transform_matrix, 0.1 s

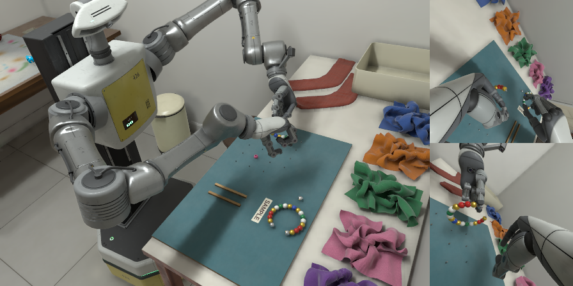R 672 -3 113, 40 12 -91, 59 72 36, 10, tips 17 32 122, 18 70 123, 7 47 80, -11 44 71. L 612 102 140, 0 -98 -19, -58 -15 80, 1, tips 17 -38 134, 17 -63 135, 7 -49 68, -11 -47 60. Camera 888 -717 786, -41 64 -65, 89 45 -11
right matrix: -0.698 0.593 0.402 0.672 0.682 0.722 0.119 -0.003 -0.220 0.357 -0.908 0.113; gripper: 0.010; thumb: 0.017 0.032 0.122; index: 0.018 0.070 0.123; middle: 0.007 0.047 0.080; ring: -0.011 0.044 0.071
left matrix: 0.814 -0.581 0.004 0.612 -0.106 -0.154 -0.982 0.102 0.571 0.799 -0.187 0.140; gripper: 0.001; thumb: 0.017 -0.038 0.134; index: 0.017 -0.063 0.135; middle: 0.007 -0.049 0.068; ring: -0.011 -0.047 0.060

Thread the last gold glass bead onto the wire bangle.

right matrix: -0.620 0.720 0.312 0.691 0.770 0.635 0.061 -0.025 -0.154 0.278 -0.948 0.099; gripper: 0.011; index: 0.018 0.069 0.123; ring: -0.011 0.044 0.072
left matrix: 0.810 -0.586 0.005 0.608 -0.071 -0.106 -0.992 0.120 0.582 0.803 -0.127 0.139; gripper: 0.000; thumb: 0.024 -0.053 0.129; index: 0.020 -0.046 0.128
